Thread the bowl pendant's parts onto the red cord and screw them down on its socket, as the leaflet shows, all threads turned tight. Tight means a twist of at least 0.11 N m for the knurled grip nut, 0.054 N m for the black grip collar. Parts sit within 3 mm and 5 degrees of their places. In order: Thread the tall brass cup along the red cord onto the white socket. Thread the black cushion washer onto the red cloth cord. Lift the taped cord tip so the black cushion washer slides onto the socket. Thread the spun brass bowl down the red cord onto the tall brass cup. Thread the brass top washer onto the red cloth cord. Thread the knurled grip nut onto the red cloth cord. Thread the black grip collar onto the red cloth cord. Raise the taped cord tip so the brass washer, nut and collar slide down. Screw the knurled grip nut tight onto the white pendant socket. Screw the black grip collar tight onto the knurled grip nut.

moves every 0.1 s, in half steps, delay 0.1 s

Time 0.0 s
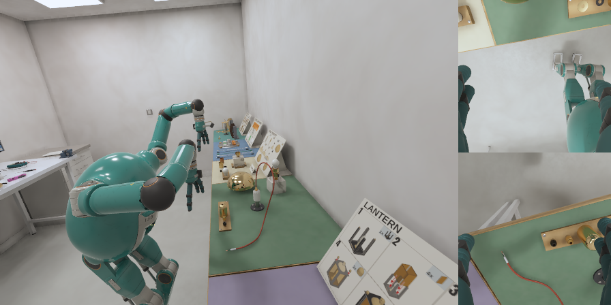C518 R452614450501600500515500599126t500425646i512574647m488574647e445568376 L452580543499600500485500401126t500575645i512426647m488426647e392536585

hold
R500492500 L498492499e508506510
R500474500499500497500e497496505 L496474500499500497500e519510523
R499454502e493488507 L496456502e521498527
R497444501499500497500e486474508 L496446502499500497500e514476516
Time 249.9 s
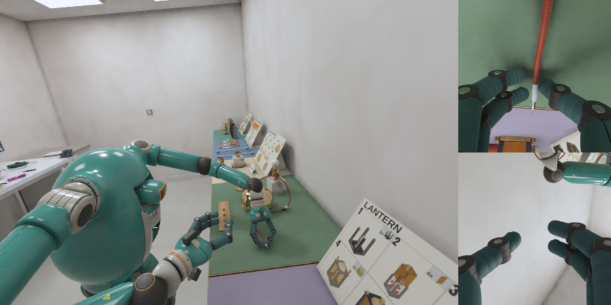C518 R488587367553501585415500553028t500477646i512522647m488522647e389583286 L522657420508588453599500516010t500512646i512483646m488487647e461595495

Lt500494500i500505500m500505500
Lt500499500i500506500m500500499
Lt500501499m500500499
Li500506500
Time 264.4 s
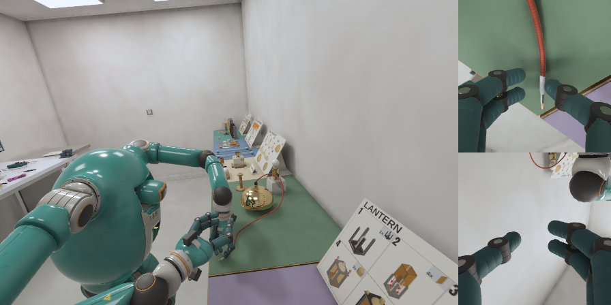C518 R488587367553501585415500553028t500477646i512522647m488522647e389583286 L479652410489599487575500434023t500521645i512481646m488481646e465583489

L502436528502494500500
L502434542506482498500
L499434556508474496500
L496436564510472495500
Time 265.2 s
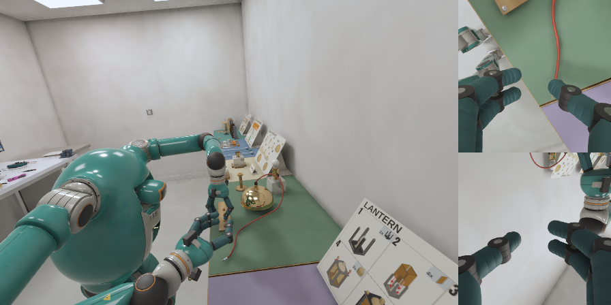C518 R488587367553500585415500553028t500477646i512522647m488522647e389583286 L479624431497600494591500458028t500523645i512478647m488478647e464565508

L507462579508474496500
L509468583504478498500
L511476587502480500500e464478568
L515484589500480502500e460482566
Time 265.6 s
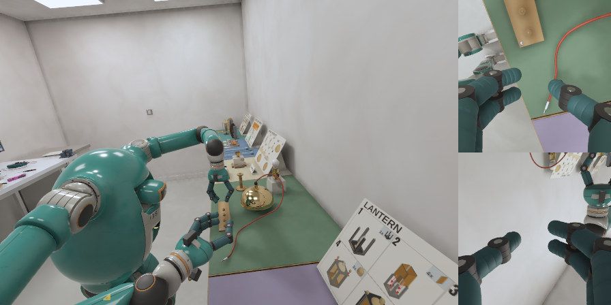C518 R488587367553500585415500553028t500477646i512522647m488522647e389583286 L481616449500600499597499476028t500523645i512478647m488478647e458558521

L517490591500480502500
L518496593500482500500
L518498595502482500500
L520496595502480500500
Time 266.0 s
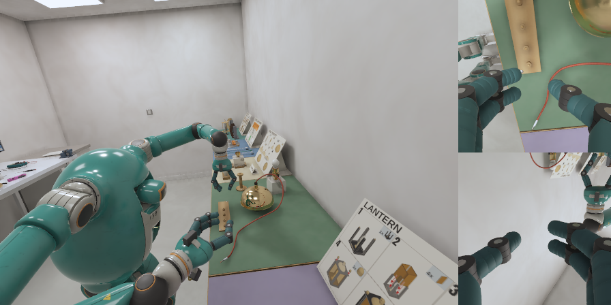C518 R488587367553501585415500553028t500477646i512522647m488522647e389583286 L484613469500600499600500491028t500523645i512478647m488478647e449556535

L520496593500480500500
L518498593500480500500
L521498591502480500500
L525498588502482500500
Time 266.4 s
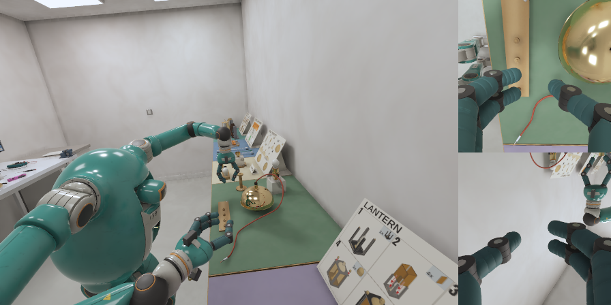C518 R488587367553501585415500553028t500477646i512522647m488522647e389583286 L489612489500600499600500506028t500523645i512478647m488478647e439555546

L529502580500480500500
L534504570500480500500
L541506557502486500500
L547510547
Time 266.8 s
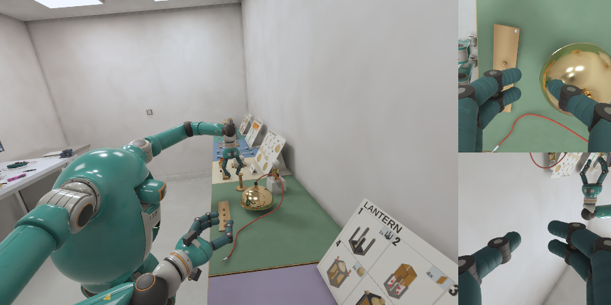C518 R488587367553501585415500553028t500477646i512522647m488522647e389583286 L495613507500600499598501521028t500523645i512478647m488478647e434555550

L554514533502498498500
L561516522
L563518512
L562518500500500500500
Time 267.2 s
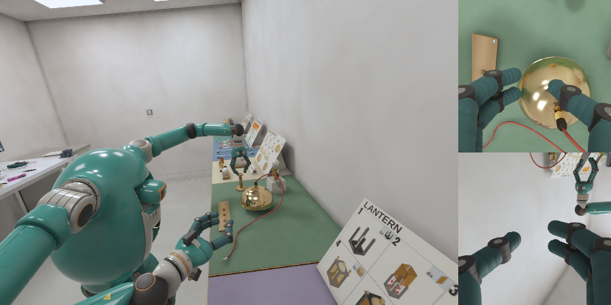C518 R488587367553501585415500553028t500477646i512522647m488522647e389583286 L507615514500600499597500524028t500523645i512478647m488478647e439558546

L553518483
L540514468
L527510458
L519508449e524498469
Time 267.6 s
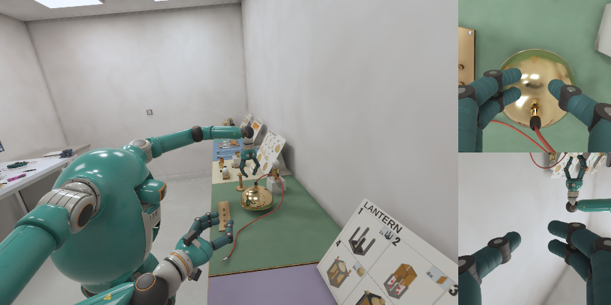C518 R488587367553501585415500553028t500477646i512522647m488522647e389583286 L519619511499600499597501524028t500523645i512478647m488478647e448561537

L513506457
L505502478
hold
hold
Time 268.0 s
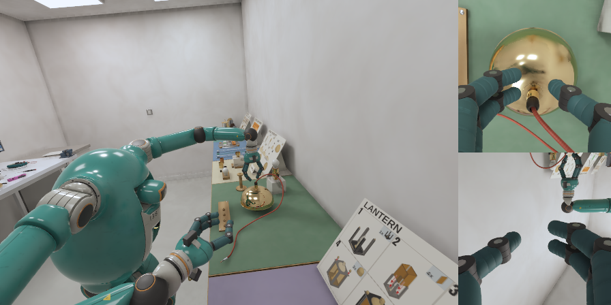C518 R488587367553501585415500553028t500477646i512522647m488522647e389583286 L521620503500600500597501524028t500523645i512478647m488478647e452561532

hold
L503510488t500498500i500501500m500501500
L505520476t500495499i500504499m500504499
L508524472t500499500i500501500m500501500
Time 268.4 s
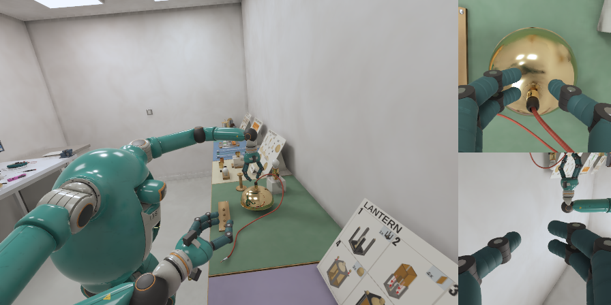C518 R488587367553501585415500553028t500477646i512522647m488522647e389583286 L522621502500600499597500524028t500523645i512478647m488478647e452562532

L508522474t500496499i500504499m500504499
L506524474t500501501i500499501m500500501
L505522476500494498500
L505512484500460498500
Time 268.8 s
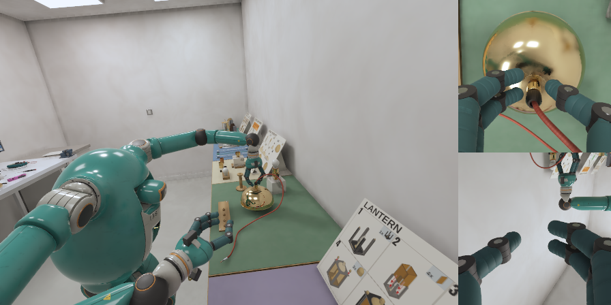C518 R488587367553501585415500553028t500477646i512522647m488522647e389583286 L523626496500600500597501524022t500520645i512481646m488481646e455564528

L502504494500422500500t500501500m500499500
L500500500500406500500
L500500500500404500500
L500498500500404500500
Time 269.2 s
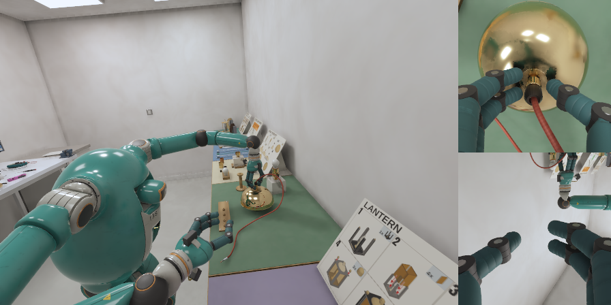C518 R488587367553501585415500553028t500477646i512522647m488522647e389583286 L523628494500600500575500566025t500521646i512480647m488480647e456565526

L500500500500404500500
L500500500498402500500
L500500500498402500500
L500500500500402500500
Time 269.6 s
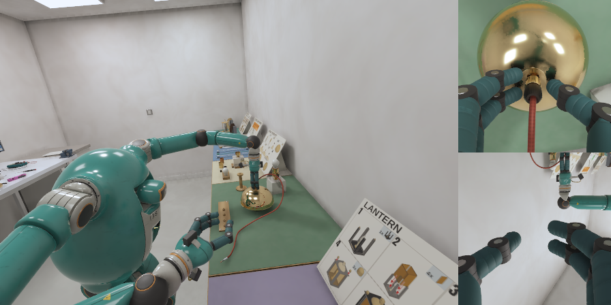C518 R488587367553501585415500553028t500477646i512522647m488522647e389583286 L524628494500600500513500599025t500521645i512480647m488479647e456565526

L500500500500410500500
L500500500500446500500
L500500500500480500500
hold
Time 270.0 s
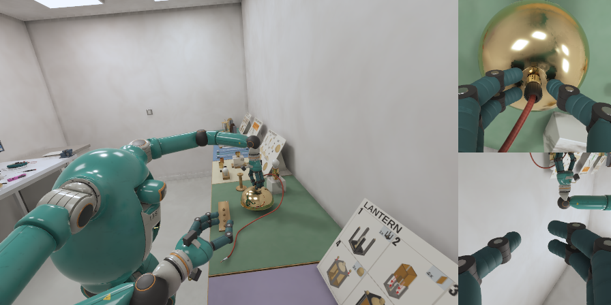C518 R488587367553501585415500553028t500477646i512522647m488522647e389583286 L524628494500600500454500589025t500521645i512480647m488479647e456565526

hold
L500500498500488500500t500496500i500505500m500504500
L498500498500478500500t500495500i500506500m500505500
L498500498500478498500t500495500m500505500
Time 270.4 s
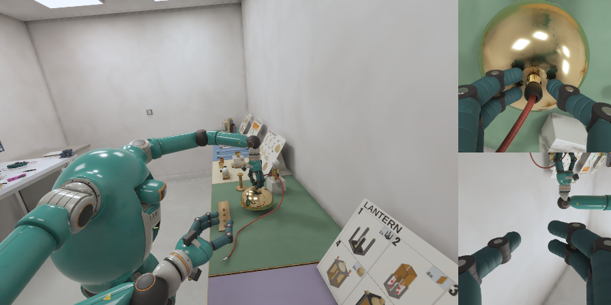C518 R488587367553501585415500553028t500477646i512522647m488522647e389583286 L524628494500600500449500586024t500521645i512480647m488480647e456565526

L500500500500492498500t500495500i500506500m500505500
L500500502500538500500t500495500i500506500m500505500
L500500500500584502500t500499500i500506500m500505500
L500500500500604500500t500501500i500506500m500505500
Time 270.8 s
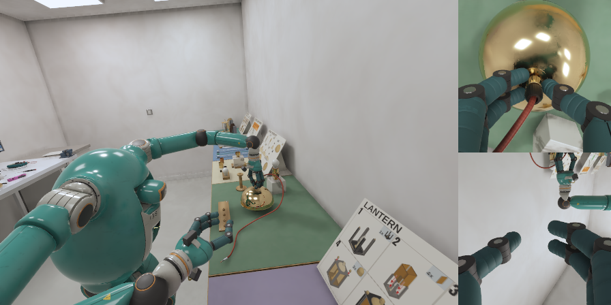C518 R488587367553501585415500553028t500477646i512522647m488522647e389583286 L523628494500600500451500587012t500515646i512487647m488486647e456565527

L502500500500610500500i500507500m500506500
L502500500500610500500t500496499i500502499m500501500
L500500500502610500500t500493498i500504497m500502498
L498500502502608500500t500489496i500507496m500503497
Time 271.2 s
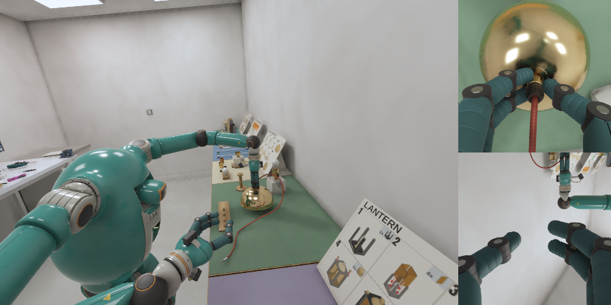C518 R488587367553501585415500553028t500477646i512522647m488522647e389583286 L524628494500600499530501595009t500517646i512491648m488491647e456565526

L500500500500608502500i500508496m500505497
L500500500500608502500m500506498
L498500498500610500500
L498500498500610498500
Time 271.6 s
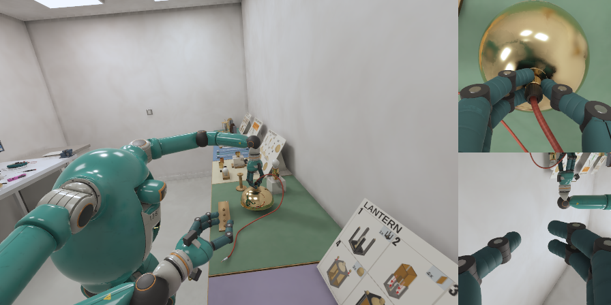C518 R488587367553501585415500553028t500477646i512522647m488522647e389583286 L524628494499600499590501544007t500514645i512491647m488490646e456566526

L498500500502610500500
L498500500502610500500
L498500500500602500500m500505498
L498500500500568500500t500494498i500502499m500501499
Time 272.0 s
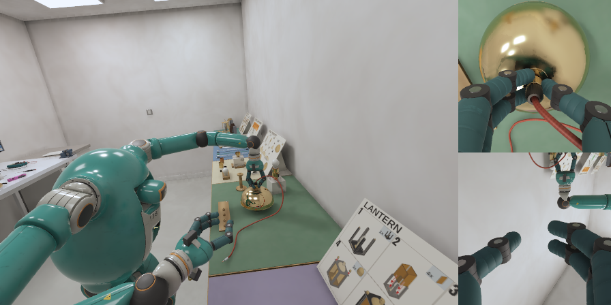C518 R488587367553501585415500553028t500477646i512522647m488522647e389583286 L524628494500600500593500464006t500515645i512492646m488491646e456566526

L498500500500530500500t500501499i500494500m500495500
L498500500500510500500t500506500i500489500m500490500
L498500500500498500500t500506500i500489500m500490501
L500498500500458500500t500506500
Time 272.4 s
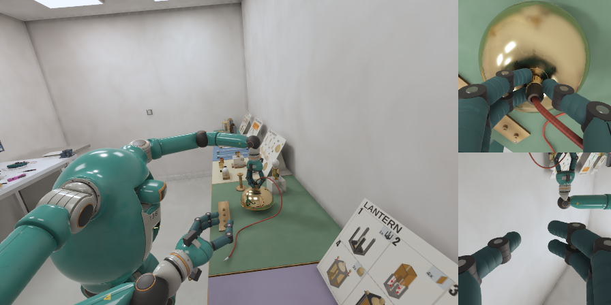C518 R488587367553501585415500553028t500477646i512522647m488522647e389583286 L523628494500600500577500436013t500517645i512488646m488487646e456566526

L500498500500414500500t500504500
L500498498500396500500t500503500m500499500
L500500498500392500500e500492498
L502500500500392500500t500500499
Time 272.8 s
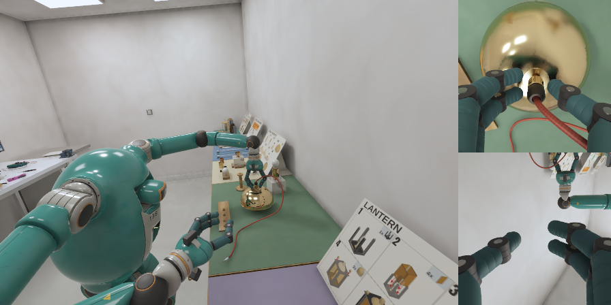C518 R488587367553501585415500553028t500477646i512522647m488522647e389583286 L523628494500600499599500483026t500523645i512480646m488480647e456566527

L500500502500390500500t500498500
L500502500500390500500
L500500500500390500500
L500500500500392500500
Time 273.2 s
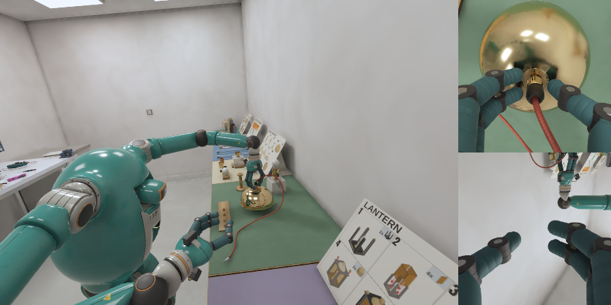C518 R488587367553501585415500553028t500477646i512522647m488522647e389583286 L523628494500600500579500561025t500522645i512480646m488480647e456565526

L500500500500392500500
L500500500498390500500
L500500500498390500500t500496500i500504500m500504500
L500500500500392500500t500495500i500505500m500505500
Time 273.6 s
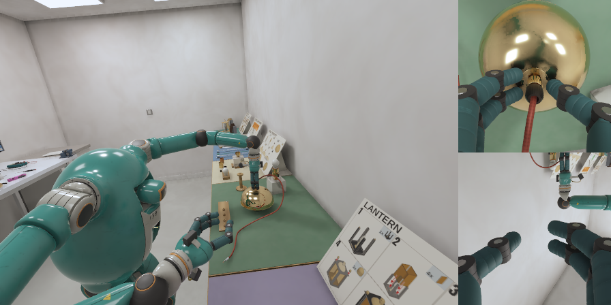C518 R488587367553501585415500553028t500477646i512522647m488522647e389583286 L523628494500600500509500600024t500521645i512480647m488480647e456565526

L500500500500398500500t500495500m500505500
L500500500500432500500t500495500i500505500m500505500
L500500500500472500500t500495500i500505500m500505500
L500500500500490500500t500497500i500505500m500505500
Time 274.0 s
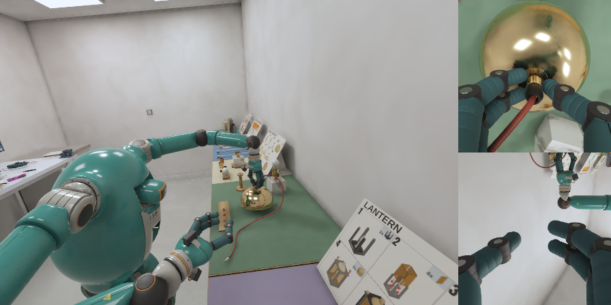C518 R488587367553501585415500553028t500477646i512522647m488522647e389583286 L523628494500600500444500583014t500516646i512484647m488485647e456565526

L500500500500502500500t500501500i500505500m500505500
L500500498500542500500i500505500m500506500
L500500498500586500500t500497499i500501499m500502499
L500500500500606500500t500492497i500503498m500503498
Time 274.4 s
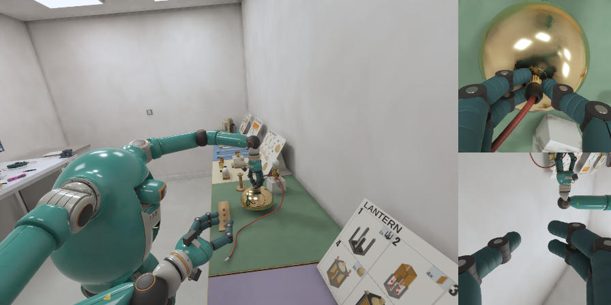C518 R488587367553501585415500553028t500477646i512522647m488522647e389583286 L523628494500600500451500587010t500516646i512489647m488490647e456565526

L500500502500608500500t500489496i500505497m500505497
L500500500500608500500t500489496
L498500498502608500500i500506498
L498500498502610500500
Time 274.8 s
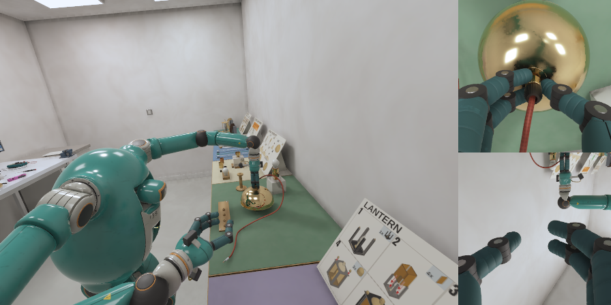C518 R488587367553501585415500553028t500477646i512522647m488522647e389583286 L524628494500600499529501596007t500514645i512489646m488491646e456566526

L498498498500610500500
L498500500500610500500
L498500500502610500500
L498500500502610500500
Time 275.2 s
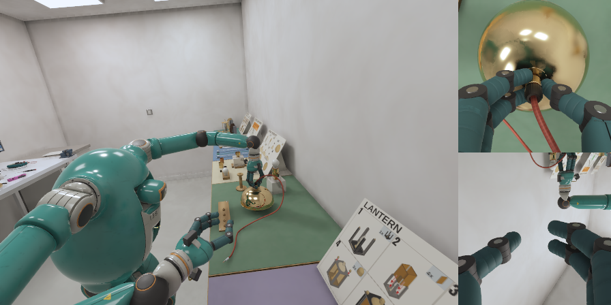C518 R488587367553501585415500553028t500477646i512522647m488522647e389583286 L524628494500600499590500544007t500514646i512490646m488491646e456566526

L498500500502610502500
L498500502500608502500
L498498502500602500500i500505498
L498498502500568500500t500494498i500502499m500501499
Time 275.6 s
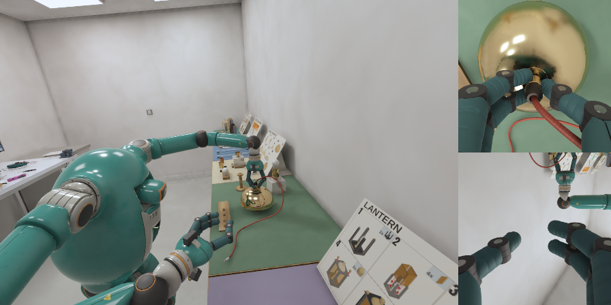C518 R488587367553501585415500553028t500477646i512522647m488522647e389583286 L524628494500600500593500464007t500514646i512490646m488491646e456566526

L498500502502528500500t500502499i500495500m500494500
L498500502502510500500t500506499i500491500m500490500
L498500502500498500500t500507500i500490501m500489501
L500498500500458500500t500506500i500493501
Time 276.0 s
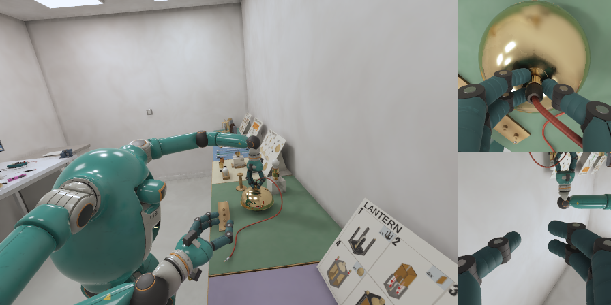C518 R488587367553501585415500553028t500477646i512522647m488522647e389583286 L523628494500600500577500436013t500517645i512486646m488487646e456566526

L500498498500416500500t500504500i500497500m500496500
L500500498500394498500t500503500m500499500
L500500500500390498500
L500500502500392500500t500500501e500492500
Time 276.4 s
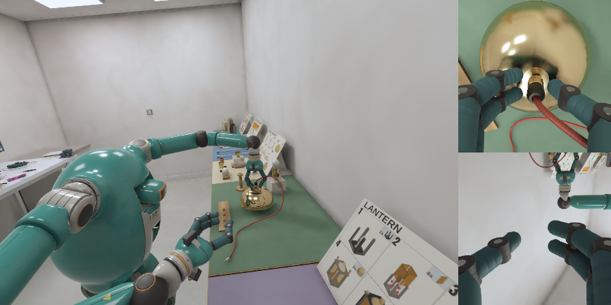C518 R488587367553501585415500553028t500477646i512522647m488522647e389583286 L523628494500600500599500483026t500523645i512480647m488480647e456566526

L502500502498390500500t500498500
L500500500498390500500
L500500500500392500500
L500500500500390500500
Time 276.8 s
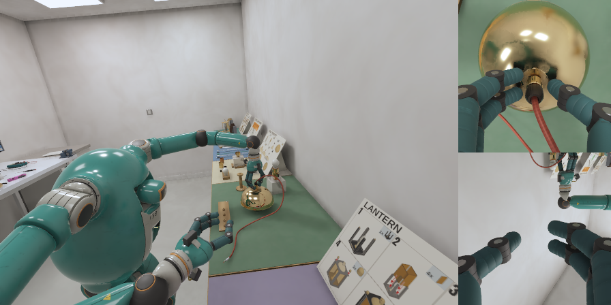C518 R488587367553501585415500553028t500477646i512522647m488522647e389583286 L523628494500600499580500561025t500522646i512480646m488480647e456565527

L500500500500390500500
L500500500498392500500
L500500500498392500500
L500500500500390500500
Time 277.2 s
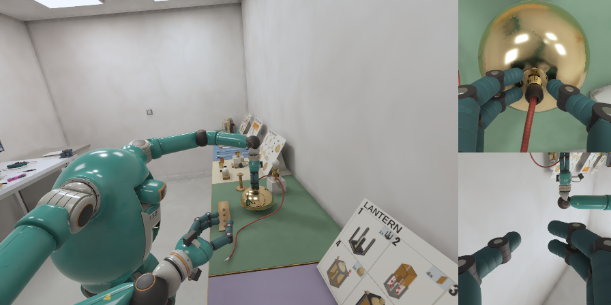C518 R488587367553501585415500553028t500477646i512522647m488522647e389583286 L523628494500600500509500600025t500521645i512480646m488480647e456565526

L500500500500398500500
L500498500500438500500
L500500500500478500500
L500500500500496500500
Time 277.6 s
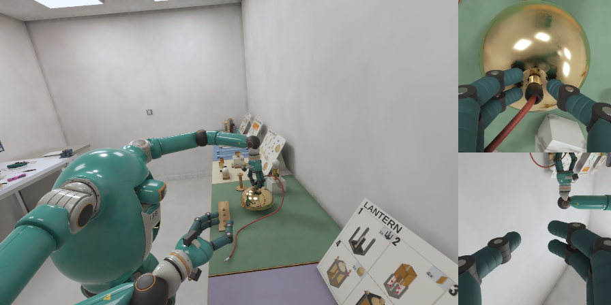C518 R488587367553501585415500553028t500477646i512522647m488522647e389583286 L523628494500600500445500583025t500521645i512480646m488480647e456565526

hold
Lt500496500i500504500m500504500
Lt500495500m500505500
Li500504500m500505500
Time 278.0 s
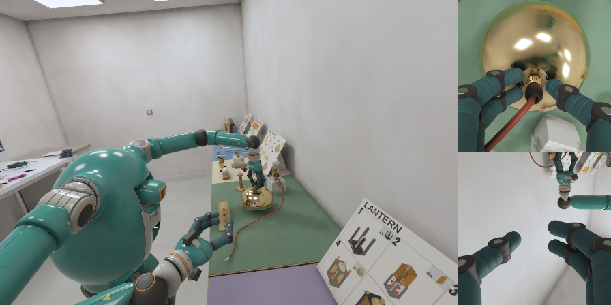C518 R488587367553501585415500553028t500477646i512522647m488522647e389583286 L523628494500600500443500582022t500520645i512481646m488481647e456565526

L500500500498494500500t500495500i500505500m500505500
L500500500498498500500t500495500m500505500
L500500500500538500500t500495500i500505500m500505500
L500500500502584500500t500501500i500505500m500505500
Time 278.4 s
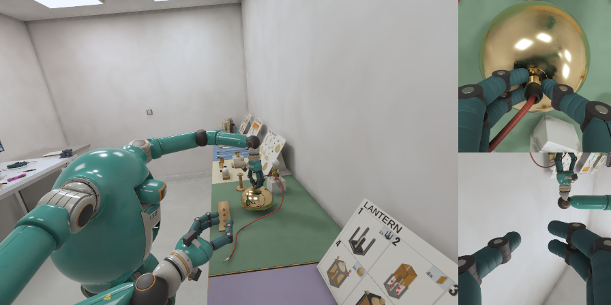C518 R488587367553501585415500553028t500477646i512522647m488522647e389583286 L523628494500600499445501584011t500515646i512486646m488487647e456565526

L502502498502606500500i500505500m500505500
L500502498500608500500t500499500i500501500m500501500
L498500500500608500500t500494498i500502499m500502499
L500500502500608500500t500490497i500503498m500504498
